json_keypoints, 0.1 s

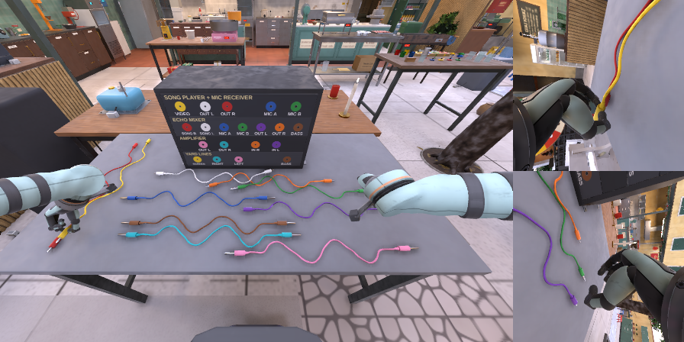R 477 -331 118, 7 -53 -85, 100 4 5, 13, tips 14 21 91, 15 57 92, 5 37 63. L 399 561 38, -52 7 -85, -4 -100 -6, 3, tips 15 -26 90, 16 -48 92, 5 -37 54. Base. Head 0 35. Camera 175 1 524, 70 0 -71, 0 -100 0
{"right": {"points": [468.7, -268.1, 219.8, 460.2, -331.8, 117.2, 493.5, -330.3, 118.9], "thumb": [14.2, 21.0, 90.8], "index": [14.6, 57.4, 91.7], "middle": [5.2, 36.5, 62.6]}, "left": {"points": [461.4, 552.2, 139.6, 398.2, 549.0, 37.0, 399.1, 572.4, 38.3], "thumb": [14.6, -26.3, 90.2], "index": [16.2, -47.8, 91.9], "middle": [5.4, -36.8, 54.1]}, "base": [0.0, 0.0, 0.000], "head": [0.000, 0.609]}

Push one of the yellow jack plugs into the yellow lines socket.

{"right": {"points": [468.5, -268.2, 220.0, 459.9, -331.9, 117.2, 493.2, -330.4, 119.0], "thumb": [14.2, 20.9, 90.8], "index": [14.5, 57.6, 91.8], "middle": [5.2, 36.6, 62.8]}, "left": {"points": [419.0, 559.4, 160.5, 354.8, 558.1, 58.7, 355.9, 578.1, 59.6], "thumb": [16.6, -40.3, 83.2], "index": [18.2, -34.8, 83.9], "middle": [5.4, -37.7, 52.8]}, "base": [-0.2, 0.2, 0.000], "head": [-0.002, 0.608]}
